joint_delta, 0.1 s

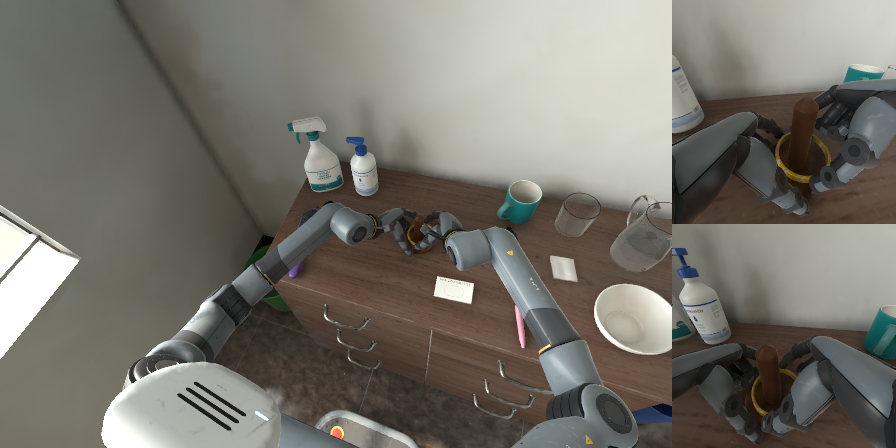R joints 46 45 -47 80 -120 41 -122, 659 -47 39, 3 59 -81, 99 -13 -6, 46, tips 17 2 123, 27 85 125, 6 45 64, -14 43 56. L joints 37 26 -31 73 -131 46 -137, 658 -13 12, -1 -60 -80, -100 -6 5, 57, tips 16 5 124, 28 -93 125, 6 -44 64, -13 -42 57. Torso joints 623. Camera 129 -158 909, 47 34 -82, 36 -92 -17

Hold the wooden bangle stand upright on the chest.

R494492494487495486496485t502514500i499487500m500500500r500500500 L500500500500500499500485t501488502i499512501m500499499r500499500
